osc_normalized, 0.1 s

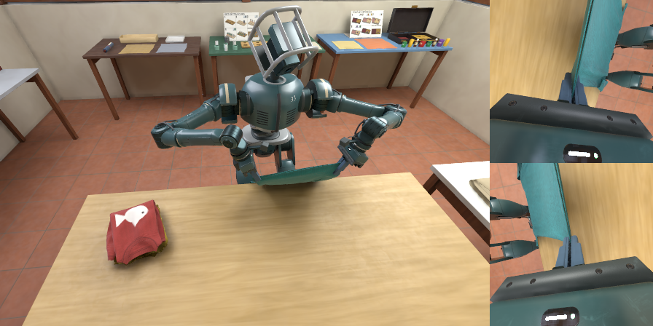R 412 -131 210, 7 43 -90, 100 0 8, 3. L 416 180 209, 6 -41 -91, -100 0 -6, 3. Base. Camera 977 -251 842, -71 9 -70, 12 99 1

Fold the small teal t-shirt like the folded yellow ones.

[-0.037, -0.009, 0.001, 0.000, 0.000, 0.000, 0.94, -0.039, -0.009, 0.000, 0.000, 0.000, 0.000, 1.00, 0.042, 0.011, 0.000]
